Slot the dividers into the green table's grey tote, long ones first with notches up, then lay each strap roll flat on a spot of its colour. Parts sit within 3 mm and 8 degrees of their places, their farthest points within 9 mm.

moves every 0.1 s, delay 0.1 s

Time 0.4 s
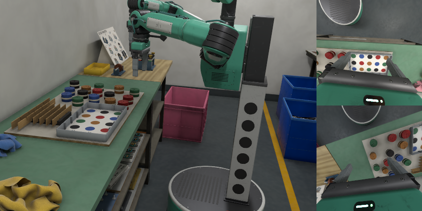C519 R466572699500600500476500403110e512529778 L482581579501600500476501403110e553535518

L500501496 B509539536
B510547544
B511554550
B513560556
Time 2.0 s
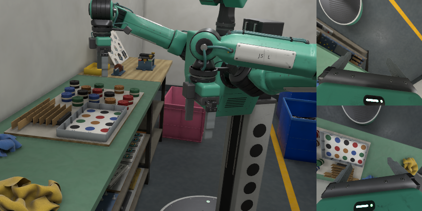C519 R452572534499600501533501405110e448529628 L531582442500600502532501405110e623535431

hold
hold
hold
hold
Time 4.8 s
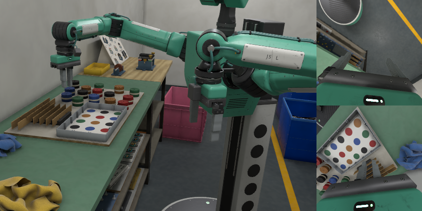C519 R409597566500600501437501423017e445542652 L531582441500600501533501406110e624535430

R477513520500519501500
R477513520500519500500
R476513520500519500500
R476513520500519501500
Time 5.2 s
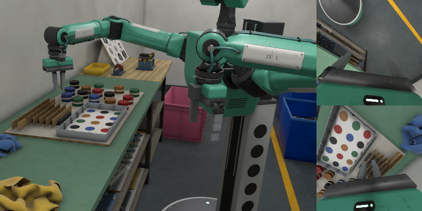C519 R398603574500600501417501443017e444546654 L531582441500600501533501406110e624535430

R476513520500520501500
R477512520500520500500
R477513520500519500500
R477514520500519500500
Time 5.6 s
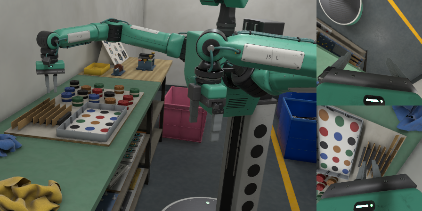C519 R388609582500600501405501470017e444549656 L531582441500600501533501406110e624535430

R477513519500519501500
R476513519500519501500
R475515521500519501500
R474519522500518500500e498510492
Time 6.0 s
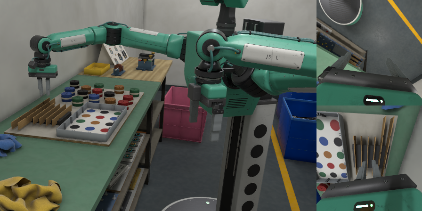C519 R377615589500600501400500498017e443553655 L531582441500600501533501406110e624535430

R476524520500515500500e498512490
R481526516500509501500
R489521509500505501500
R496514504
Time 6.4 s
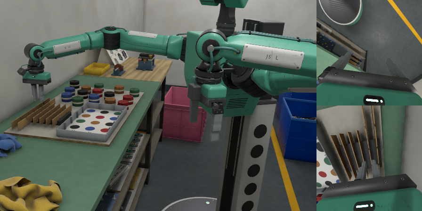C519 R368626596500600501401500514017e442558651 L531582441500600501533501406110e624535430

R500506502
hold
hold
hold
hold
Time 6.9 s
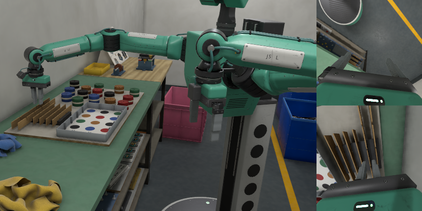C519 R368628596500600501401500514017e442559651 L531582441500600501533501406110e624535430

hold
R502498501
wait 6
R501505500
R500512499499499500500
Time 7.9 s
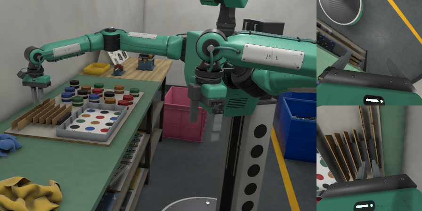C519 R368627596500600501401500514017e442559651 L531582441500600501533501406110e624535430

R500517499
R501518500
R501516500
R501511501
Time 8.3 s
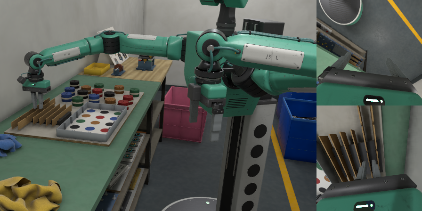C519 R368635595500600500401500513017e442563650 L531582441500600501533501406110e624535430

R501505501
R501503501
hold
hold
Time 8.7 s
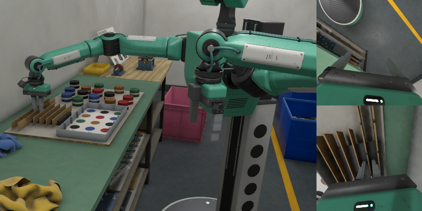C519 R368638595500600500401500513017e442564650 L531582441500600501533501406110e624535430

R501499501500500500483
hold
hold
hold
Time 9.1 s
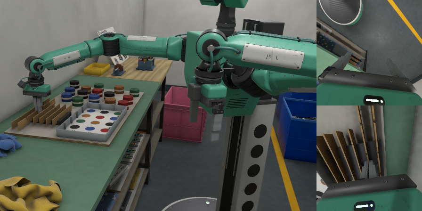C519 R368638595500600500401500513002e442564650 L531582441500600501533501406110e624535430

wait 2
R501492501
R502484501
R506472500
R513465499
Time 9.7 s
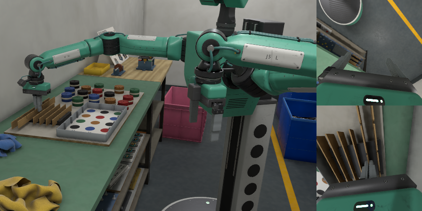C519 R369633595500600500401500513002e442561652 L531582441500600501533501406110e624535430

R527470497
R542481495
R551492494e509488529
R553497493
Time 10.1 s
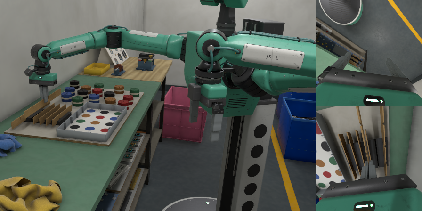C519 R382623593499600500401499513002e446554664 L531582441500600501533501406110e624535430

R552500492
R553500492
R553500493
R553500493
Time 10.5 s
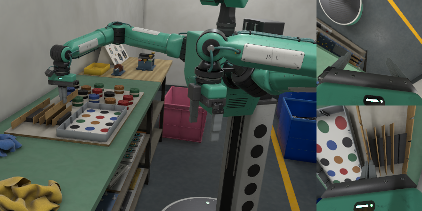C519 R404623590499600500401499513002e449552673 L531582441500600501533501406110e624535430

R553500493e504495507
R552500493501501499500
R552501492
R550503493
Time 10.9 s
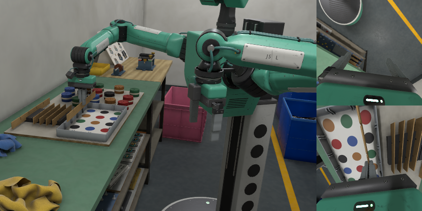C519 R426623587499600501401499514002e451550676 L532582441500600501533501406110e624535430

R541506495
R532510497
R518512498
R508510499
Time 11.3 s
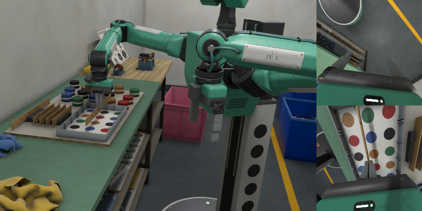C519 R442626585500600501401500514002e450552676 L532582441500600501533501406110e624535430

R502506500
R501502501
hold
hold
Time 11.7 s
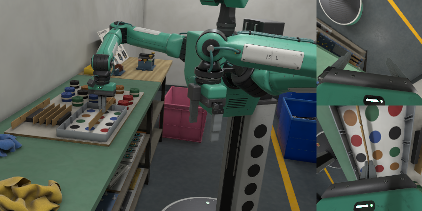C519 R443628585500600501401500514002e450553676 L532582441500600501533501406110e624535430

hold
R500499501
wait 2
R501501501499499500500
R500503501
R500504501
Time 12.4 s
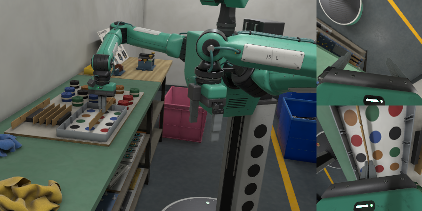C519 R443629585500600500401500513002e450553676 L532582441500600501533501406110e624535430

R500504501
R501504501
R501505501
R501508501e499500499
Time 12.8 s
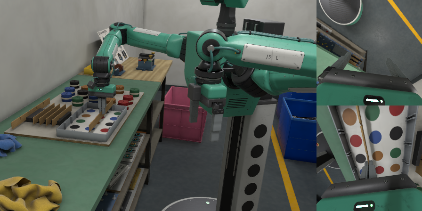C519 R443631585500600500401500513002e450554676 L531582441500600501533501406110e624535430

R501511501
R500513501499500501500
R500513501
R501511501
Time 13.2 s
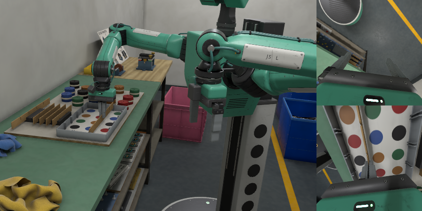C519 R443637585499600500401500513002e450556675 L532582441500600501533501406110e624535430

R501508501
hold
hold
hold
hold
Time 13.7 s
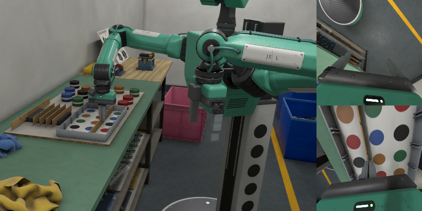C519 R443639585499600499401499513002e450557675 L532582441500600501533501406110e624535430

R500500501500500500515
R500499501
hold
R501497501
R501492501
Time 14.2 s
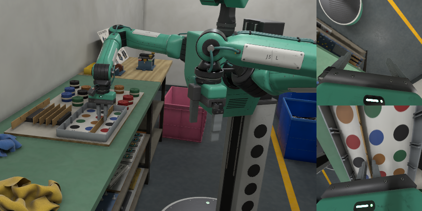C519 R443639585499600499401500513017e450557675 L531582441500600501533501406110e624535430

R499485501
R490477502
R478472504
R464479507
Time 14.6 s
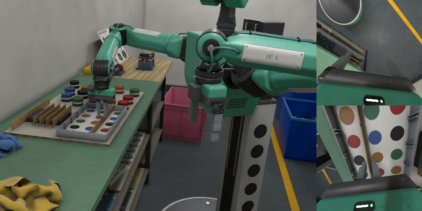C519 R440631585499600500401499513017e450554676 L532582441500600501533501406110e624535430

R453490508e499496497
R448496509501500499500e496498491
R448498509
R448499509
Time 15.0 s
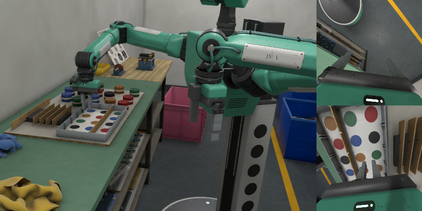C519 R420627588501600501401501513017e449553674 L531582441500600501533501406110e624535430

R448500509
R448499509
R448499509
R448500509
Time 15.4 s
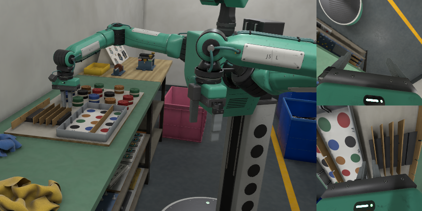C519 R397627591501600501401501513017e447555667 L531582442500600501533501406110e624535430

R448500508
R449500508
R451500508
R457501507
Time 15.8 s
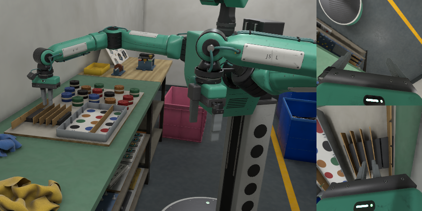C519 R375627594501600501401501513017e443559654 L531582441500600501533501406110e624535430

R465503506
R477504505
R489505503
R496503502
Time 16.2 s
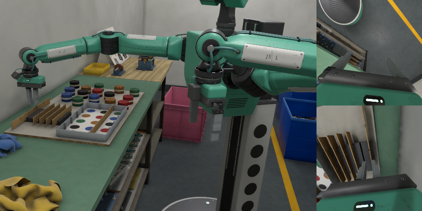C519 R362629596501600501401501513017e441562643 L531582441500600501533501406110e624535430

R500501501
hold
hold
hold
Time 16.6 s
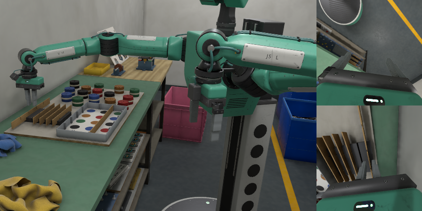C519 R361630596501600501401500513017e441563642 L531582441500600501533501406110e624535430

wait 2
R501503500
R501508500
R501513500500500501500
R501514501
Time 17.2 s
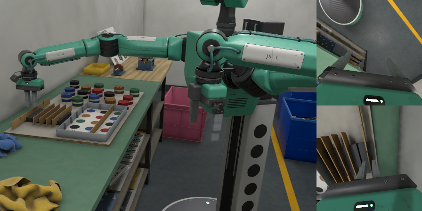C519 R361633596500600501401500513017e441564642 L531582441500600501533501406110e624535430

R502511501
R501507501
R501504501
R501502501
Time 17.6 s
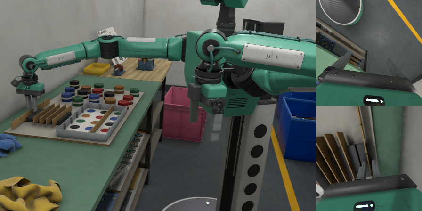C519 R361637596500600501401500513017e441566642 L531582441500600501533501406110e624535430

hold
R501499501500500500483
hold
hold
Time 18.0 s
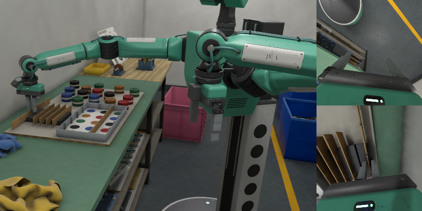C519 R361637596500600501401500513002e441566642 L531582441500600501533501406110e624535430

hold
hold
hold
R501493501
R502484501
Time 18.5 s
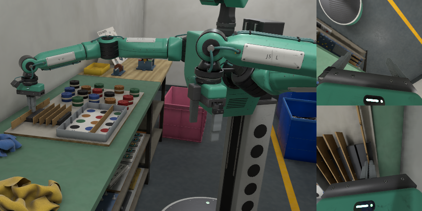C519 R361637596500600501401500513002e441566642 L531582441500600501533501406110e624535430

R507472500e500482506 Le497503498
R514464499
R529469497
R544482495
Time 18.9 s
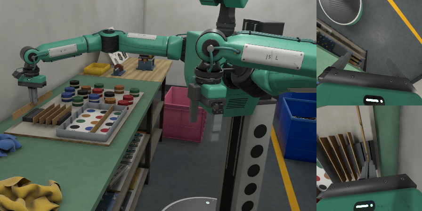C519 R367624595499600501401499513002e442557650 L531582441500600501533501406110e624535430

R552493494
R553498493
R554499493
R554500493
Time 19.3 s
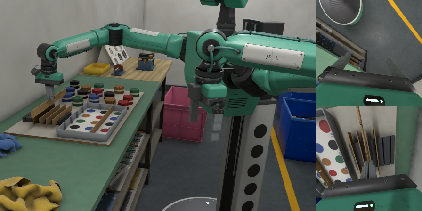C519 R389623592499600501401499513002e446553665 L531582442500600501533501406110e624535430

R554500493
R553500493
R553501493e506495513
R551503492499501499500e504496508
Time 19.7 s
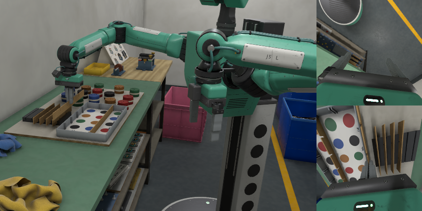C519 R412623590499600501401499513002e450551674 L531582442500600501533501406110e624535430

R542507494
R533511496500500499500
R519513498
R508511499
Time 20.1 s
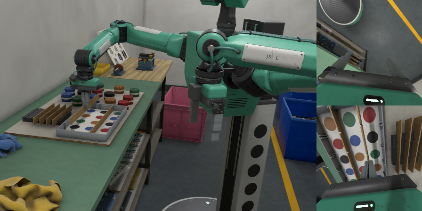C519 R426627588499600501401499514002e450552675 L532582441500600501533501406110e624535430

R502506500
hold
hold
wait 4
R501501501
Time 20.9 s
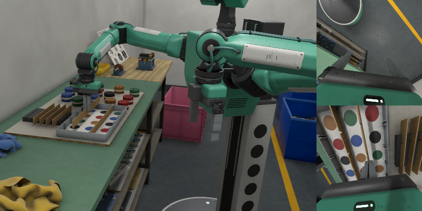C519 R426629587500600500401500514002e450553675 L531582441500600501533501406110e624535430

R501502501
R501503501
R501504501
R501505501
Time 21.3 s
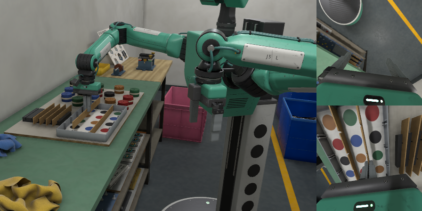C519 R426630587500600500401500514002e450554675 L531582441500600501533501406110e624535430

R501505501
R500507500
R500510500
R501513501
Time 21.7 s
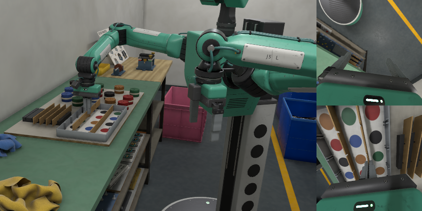C519 R426634587500600501401500514002e450555675 L532582441500600501533501406110e624535430

R501514501
R501511501
R501507501
hold
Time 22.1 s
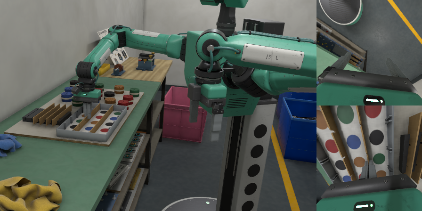C519 R426638587500600501401500514002e449558674 L531582441500600501533501406110e624535430

hold
hold
R500500501500500500515
hold
R501499501
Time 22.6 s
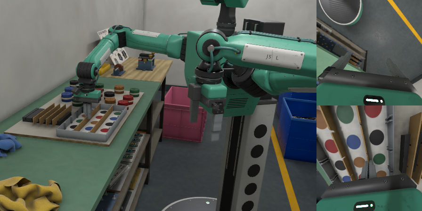C519 R426639587500600501401500514014e449558674 L532582441500600501533501406110e624535430

R501497500
R501491500
R498483501
R486475503e501488500
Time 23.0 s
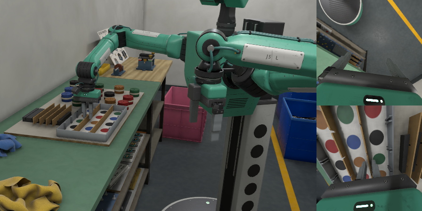C519 R426636587500600501401500514017e449556674 L531582441500600501533501406110e624535430

R472473506e500486497
R459481507
R450491508
R452500508
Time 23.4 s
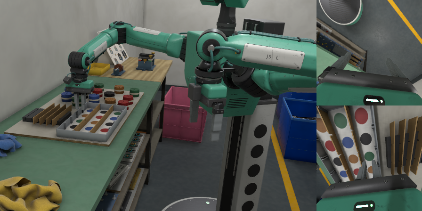C519 R413627589500600501401500514017e449553672 L532582441500600501533501406110e624535430

R459502507
R474504505
R486506504
hold
